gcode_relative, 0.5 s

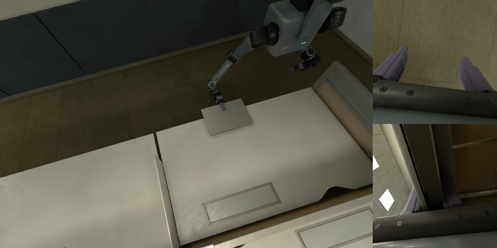R 182 -468 750, 100 2 1, 1 0 -100, 28. L -43 309 751, -52 0 -85, 0 100 0, 94. Base. Camera 863 -855 2000, -46 4 -89, 25 96 -9

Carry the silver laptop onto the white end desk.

T1 G91 G1 X-26.1 Y-0.9 Z-0.5 A0.0 B0.0 C0.0 S38.2
